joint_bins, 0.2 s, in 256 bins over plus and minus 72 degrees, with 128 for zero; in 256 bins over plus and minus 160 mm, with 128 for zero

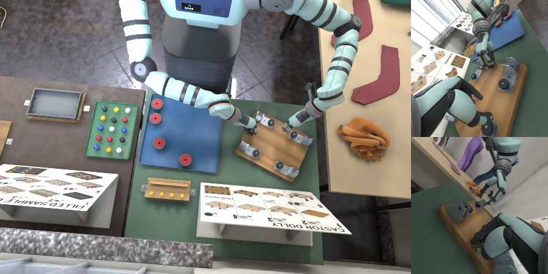R joints 70 4 -72 72 64 -38 13, 425 244 26, 7 26 -96, 21 94 27, 0, tips 8 36 100, 18 38 104, 1 42 104. L joints -1 71 4 111 108 -68 -16, 406 386 70, 0 0 -100, -69 72 0, 18, tips 13 -18 104, 13 -61 106, 5 -36 63. Torso joints 208. Base. Camera 841 56 1065, -33 2 -94, -13 99 6

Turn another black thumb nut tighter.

128 128 128 128 128 128 128 0 128 128 128 128 128 128 128 128 128 131 126 123 134 130 124 122 58 128 128 128 128 128 128 128 128 128 128 128 128 128
